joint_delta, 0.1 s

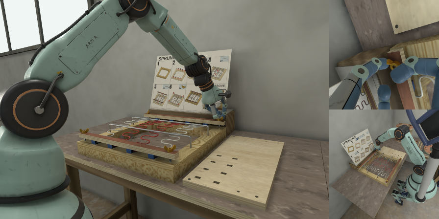R joints 13 29 87 -17 24 -127, 625 -190 83, 43 -26 -86, -51 72 -47, 9, tips 0 0 146, 17 10 109, -16 9 108. Torso joints 152. Base. Camera -235 -480 283, 81 56 -18, 56 -83 -4

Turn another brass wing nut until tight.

R504494512501495498499t500500499i500500500m500500500 B500500500
